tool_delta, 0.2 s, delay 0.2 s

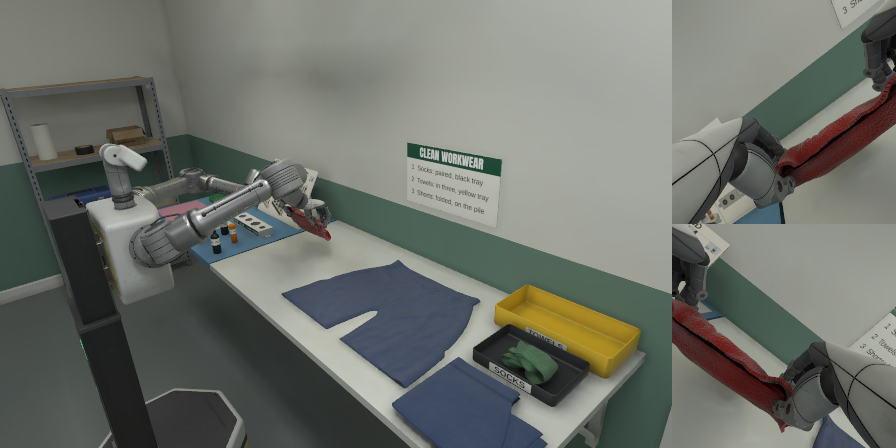R -112 688 1668, 15 98 11, 76 -19 63, 9, tips 17 40 133, 25 65 135, 6 66 136, -11 60 131. L -238 688 1829, 14 98 11, -78 18 -60, 10, tips 17 -41 132, 25 -67 135, 7 -68 135, -11 -63 131. Base. Camera 851, -2 38 92, 100 6 0

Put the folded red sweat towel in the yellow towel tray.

R498500501500500500491t501514495i498489496m500494498r500498499 L500500501500500500490t501489496i499510497m500505498r500500501 B506433500
